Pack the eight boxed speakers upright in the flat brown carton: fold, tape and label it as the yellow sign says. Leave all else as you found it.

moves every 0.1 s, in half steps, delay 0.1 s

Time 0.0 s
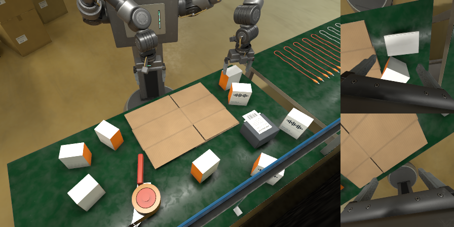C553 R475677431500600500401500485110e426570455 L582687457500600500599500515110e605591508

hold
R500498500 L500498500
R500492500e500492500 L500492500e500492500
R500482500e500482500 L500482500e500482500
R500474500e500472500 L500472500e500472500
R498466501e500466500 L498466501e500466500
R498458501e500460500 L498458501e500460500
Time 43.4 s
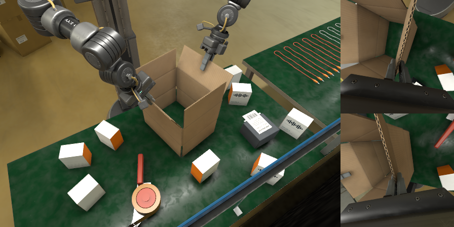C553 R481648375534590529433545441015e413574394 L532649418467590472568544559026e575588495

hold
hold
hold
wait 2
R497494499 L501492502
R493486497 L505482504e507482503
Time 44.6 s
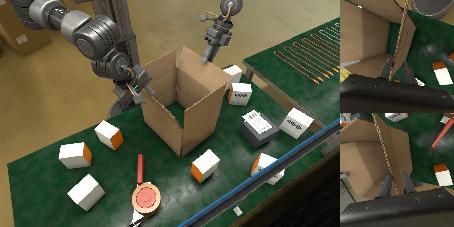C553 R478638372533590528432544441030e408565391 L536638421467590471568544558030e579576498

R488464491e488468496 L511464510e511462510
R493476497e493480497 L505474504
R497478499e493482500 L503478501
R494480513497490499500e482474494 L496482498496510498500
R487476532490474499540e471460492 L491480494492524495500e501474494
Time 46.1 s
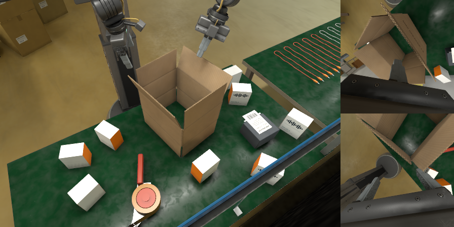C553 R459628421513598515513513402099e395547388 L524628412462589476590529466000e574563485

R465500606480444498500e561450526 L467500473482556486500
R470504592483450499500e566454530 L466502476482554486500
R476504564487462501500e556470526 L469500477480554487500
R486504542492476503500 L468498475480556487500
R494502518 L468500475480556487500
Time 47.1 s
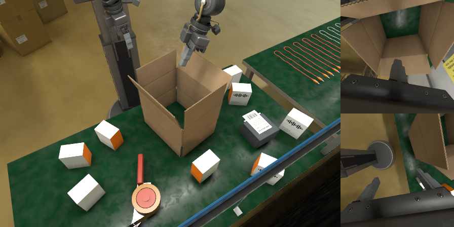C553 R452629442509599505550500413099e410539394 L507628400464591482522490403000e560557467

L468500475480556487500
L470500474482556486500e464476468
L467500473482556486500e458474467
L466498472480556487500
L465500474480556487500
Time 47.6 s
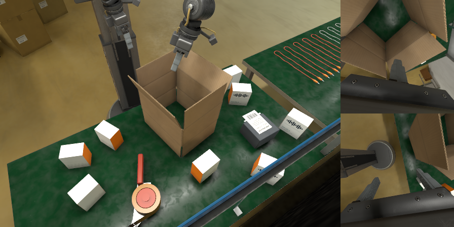C553 R452629442509599505550500413099e410539394 L499628393466593484472474408000e550551459

L468498475480554487500
L469500477480556487500
L471500476480556487500
L475500478482552486500
L478500483483548487500
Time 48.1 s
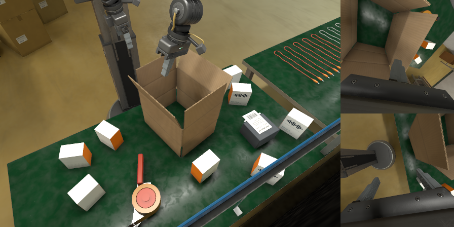C553 R452629442509599505550500413099e410539394 L492628387469594484431466437000e540547453

L484502489488536491500
L490504492492522495500
L494504494496510498500
hold
L500500500
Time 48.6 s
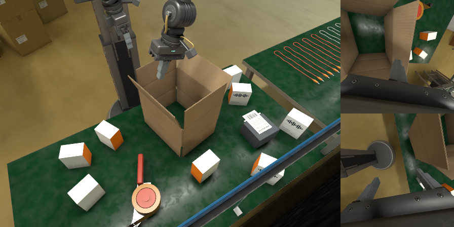C553 R452629442509599505550500413099e409539394 L489629385470594483418466453000e537546451

hold
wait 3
R499498503
hold
hold
hold
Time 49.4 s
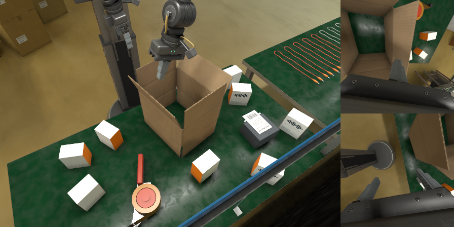C553 R452629442509599505550500413099e410539394 L489628385471594483419466453000e537546451

B502500501
B510500506
R500500500 B523500515
B538501524
B549501531
L513508490 B555502535
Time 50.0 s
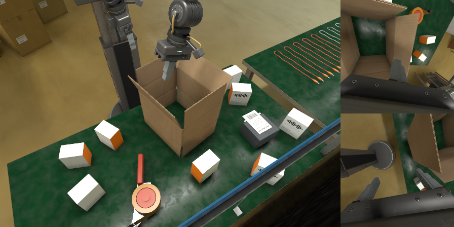C553 R459629435509599505554499416099e424539381 L499628379472594481421466449000e547546445

B557502536
B553502533
B546501527
L493494507 B533501520
B518500512
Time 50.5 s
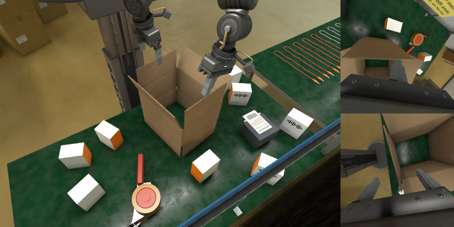C553 R484629414508599507563500422099e451539359 L530629364473594479427466440000e567546437

hold
hold
L493494507
L497498502
hold
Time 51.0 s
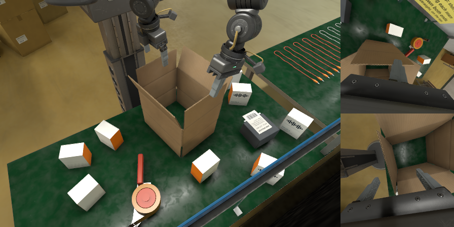C553 R485629414508599507564500423099e452539358 L532628364474594478428466439000e568546437

hold
hold
hold
hold
hold
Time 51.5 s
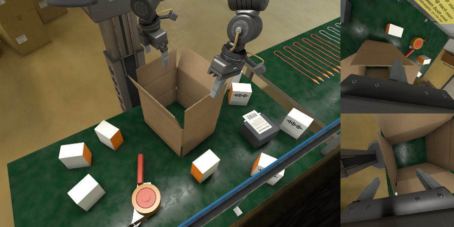C553 R485629413508599507564500423099e452539358 L532629363474594478428466439000e568546436

hold
R501514497 L502516499
R499532494 L501532502
R496554490 L499556506
R497564488 L496564509
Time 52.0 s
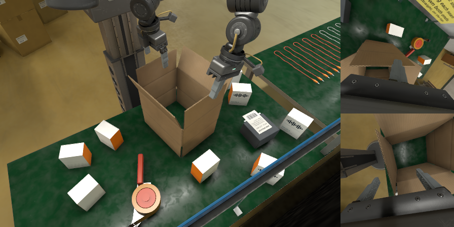C553 R485633412508599507564500423099e453544357 L532632364474594478428466439000e568550436

R504548483 L491548515
R511524479 L486520518
R511504484 L480502522
R507500493 L475500525
R512500493 L465502531504500502500
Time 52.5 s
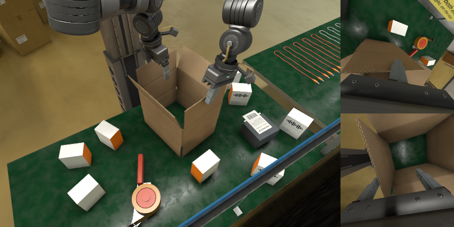C553 R487641408508599507564500423099e451551355 L529640367474594478428466439000e570554437

R521502485 L455510537510500508500
R535508469 L453530538517500516500
R546516457 L461550536524502520500
R549528453 L474566523529502524500
R546538453498500497500e503522501 L484572512529500524500
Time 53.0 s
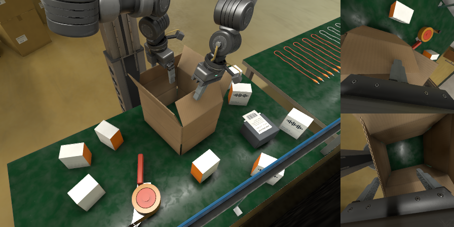C553 R494643402507599507564501424100e451553355 L520647376465593489431467435000e568562436

R539552457 L490568506525500522500
R536560463 L489558505520500518500
R526564474 L494542501512500509500
R521564485 L499530498
R511550491 L502516496
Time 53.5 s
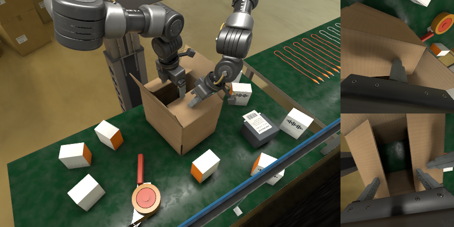C553 R502656394508599507564500424100e453563356 L517659378451587506436469430000e561572431

R507534496500502500500
R503516498 L504498495
L503484498
L504458500
L509434506501500502500
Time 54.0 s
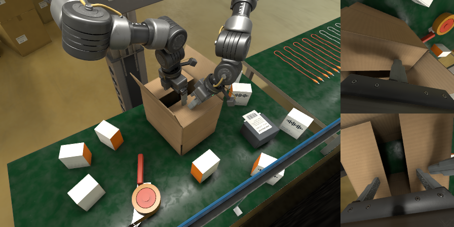C553 R503662393508599507564500423100e453566356 L517658377452587505436469430000e562570431

L530420526500502504500
L550424551502504511500e569446551
L563432576501510521500
L560442590503514531500
L552444599502514534500
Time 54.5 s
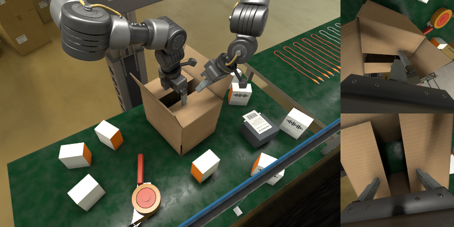C553 R503662393508599507564500423100e453566356 L526640389444583508436463432000e578559445

L543446600500508531500
L536454604496498524500
L535472606493486519500
L539508601490472511500
L538546585490464504500
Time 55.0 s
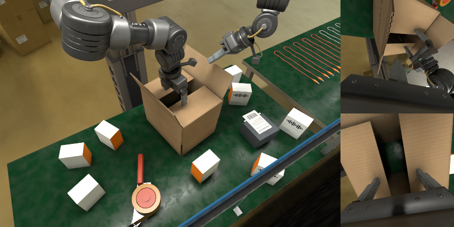C553 R503662393508599507564500423100e453566356 L537630414428569504447448433000e598562477

L523572556494470499500
L504578526499484498500
L493560500
L490538492
L488514489
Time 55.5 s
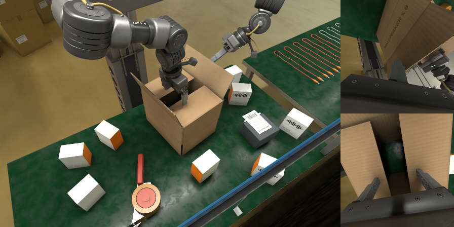C553 R503662394508599507564500423100e453566356 L540645424429569489458446427000e601572489

L488500489e496496486
L478488480e495492480
L464484473e492494472
L448482466
L439482462
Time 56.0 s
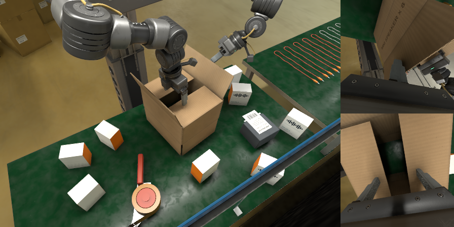C553 R503662393508599507564500423100e453566356 L534644419429570489458446427000e600572483

L435490463
L435502463
L439520462498500501500
L445534461
L452544457
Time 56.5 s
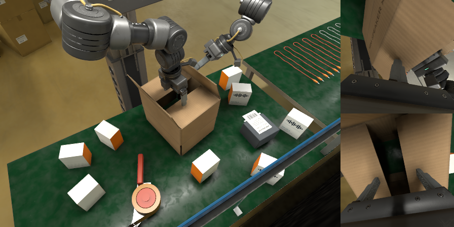C553 R503662393508599506564500423099e453566356 L519645410429570489458446427000e594577471

L459548457
L474556469
L488558484e480530479
L498550497e488522489
L502536499
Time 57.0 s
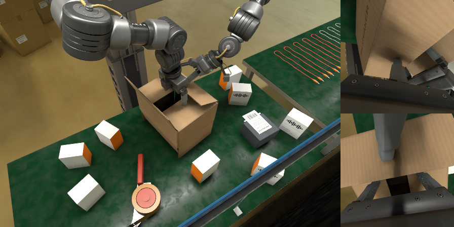C553 R503662393508599507564500423099e453567356 L512656403429569489458446427000e589584463

L503522501
hold
hold
hold
R500494500
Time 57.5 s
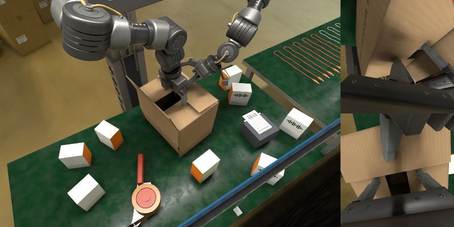C553 R503662393508599507564500423099e453567356 L512659403429569489458445427000e588585463

R500482500
R499458498
R497434495502500499500
R488422481511500495500e453446473
R472426466524502492460e411458454
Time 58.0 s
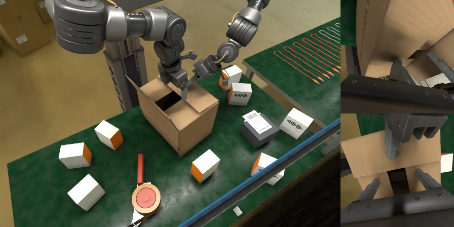C553 R502651392510599509564501423099e449559354 L512659403429569489458445427000e588585463

R451444448537506484460e356490439
R437460440543510478460e323516435
R426450445539514471460
R423432459530516469460
R421434460516522469460
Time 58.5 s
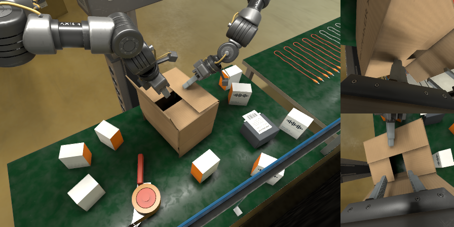C553 R487636380530588536558513420043e408558341 L512659403429569489458446427000e588585463

R420456451504528472460
R425502436494534478472
R435544430489534483500
R464572449492524491500e438540517
R490578480
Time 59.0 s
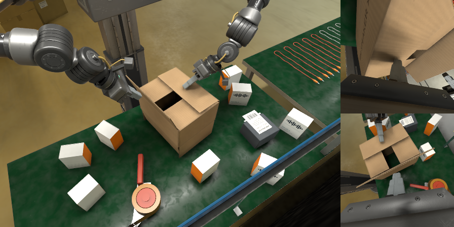C553 R470638366553582523538501408000e374565346 L512659403429569489458446427000e588585463

R510558501
R511536507
R514510510
R513498513
R523488519
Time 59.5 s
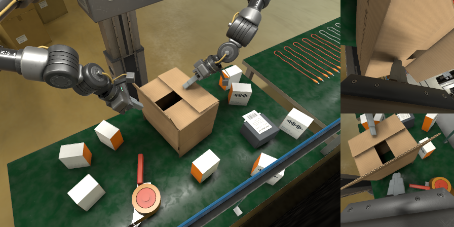C553 R473646368553582522537500407000e377570345 L512659403429569489458445427000e588585463

R534482528
R549482540 L493504504
R556486545 L487504510
R558498549 L480502513
R558510549e577510492 L475502513
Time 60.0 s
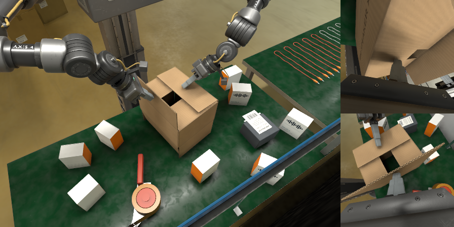C553 R484643377553582522538500407000e391570342 L511659404429570489458446427000e588585463

R555526546 L472502515
R551536541 L473504514
R549544538 L474504516
R545552535 L474504516
R530556526 L474502516
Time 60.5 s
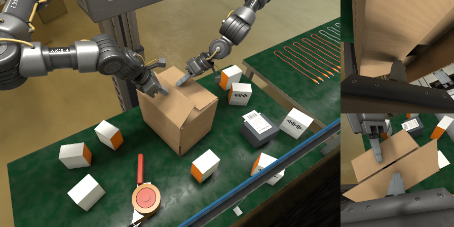C553 R497651388553582522538501407000e407577343 L504658407429570489458446427000e588587463

R514558515 L474502516
R501548506 L476502515
R496536505 L477502512502500499500
L476502508502502492500
L475504506504506483500
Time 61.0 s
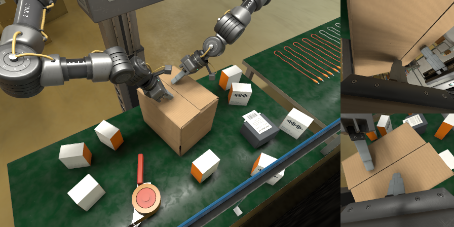C553 R499660390554582522537500407000e410585345 L499658410430571489457447427000e587588462

L472504503507510477500
L468506501506512472500
L467506499507512470500
L469506500506512472500
L479508501505508481500
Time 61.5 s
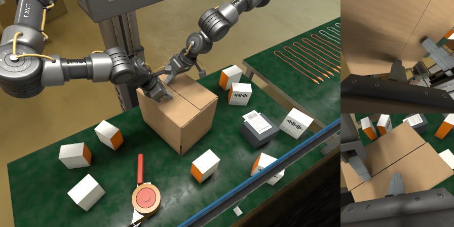C553 R499660390554582522537500407000e410585345 L492659410447585498441462429000e577581446

L489514502
R496498500e502490499 L497512502501502497500
R495492496498498501500
R489484474498490504500
R476488449497480507500
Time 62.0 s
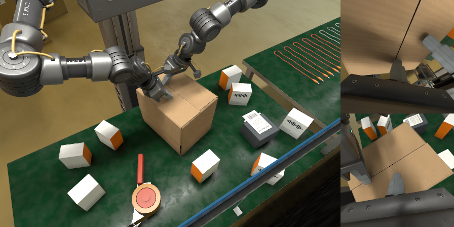C553 R498659389552582522540500408000e410582344 L491660410451587500438464430000e574580443

R464498419495466510500 L499506503502500499500
R452512400493454516540
R449522388490448518540
R450528385490448518540e537454496 L501504502
R451536387487448520540e555464501 L501504502
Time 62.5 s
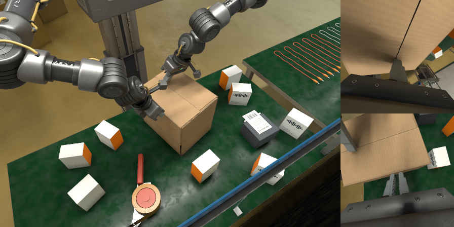C553 R487662365531589533571502429025e409572342 L491660410451587500437465430000e574580443

R453540390485448521535e577472506
R457552400482446520500
R465560409479446520500
R473572423476446517500
R476580428473446514500e576552531
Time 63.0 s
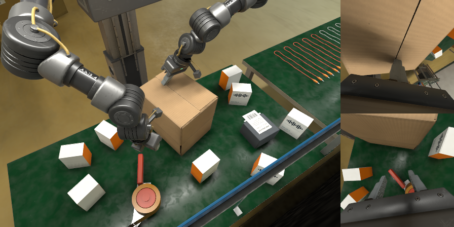C553 R477675340502597526594507467060e430570346 L491660410451587500438465430000e573580443

R471590431470450509500e540572527
R463596429468452501500e508580516
R461588430471458492500e476568508
R461578437477468486500
R469558458485482488500
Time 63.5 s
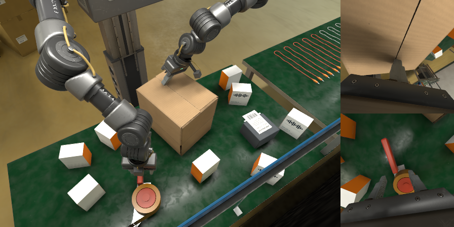C553 R469695323497600503600503502060e432586350 L491660410451587500437465430000e574580443

R486538481
R498520497
hold
hold
hold
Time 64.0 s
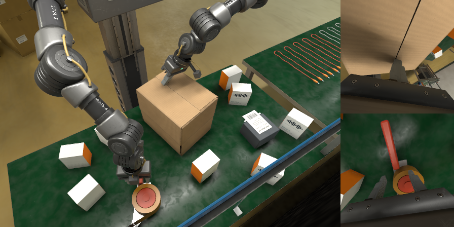C553 R467700320500600500600500505060e431590350 L491660410451587500438465430000e573580443

hold
hold
R499514510500500500490
R498528520500498500500
R497546533
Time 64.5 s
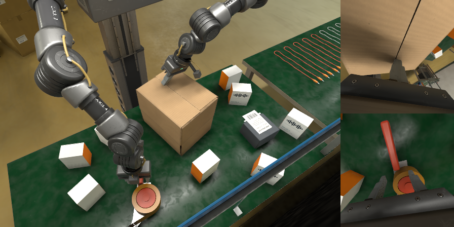C553 R467703322500600500600500506051e430592351 L491660410451587500437465430000e574580443

R498554534499498498493
R497558530
R498554520
R498546513
R499538510500500500460
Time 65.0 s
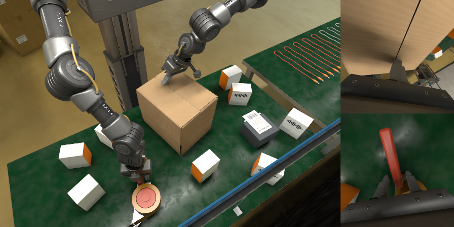C553 R466716329500600500600500507044e432602356 L491660410451587500437465430000e574580443

R499522503500500500460
R501508502500500500470
R500502500
hold
hold
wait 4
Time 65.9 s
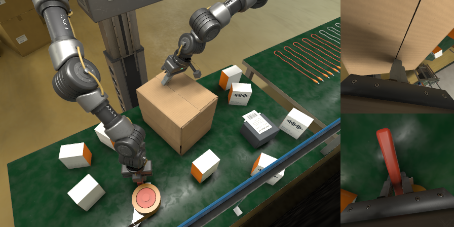C553 R466719329500600500600500506022e433604358 L491660410451587500437465430000e574580443

R500500500
R500494500
R501480502
R507450503502502496500
R515420505506504491500
R529400513519512481500
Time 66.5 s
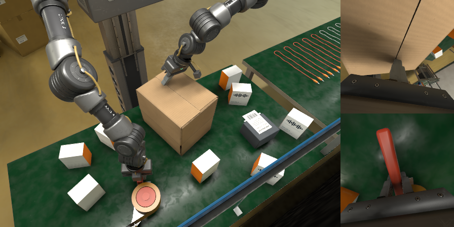C553 R467713330501600502600499506022e429597353 L491660410451587500437465430000e574580443

R545394524531518474500
R559390531539522469500
R570386537541522468500
R574388539541520468500
R577388541542520469500
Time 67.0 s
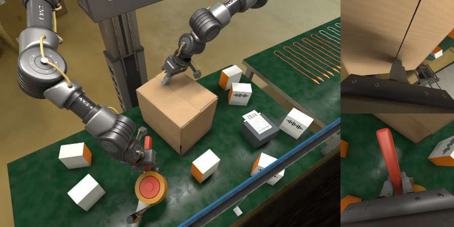C553 R480687337525592529597478486022e418586346 L491660410451587500437465430000e574580443

R577390541545520470500
R580390542545522470500e480492494
R580392545545520470500
R581394547545518470500
R582394548545516470500
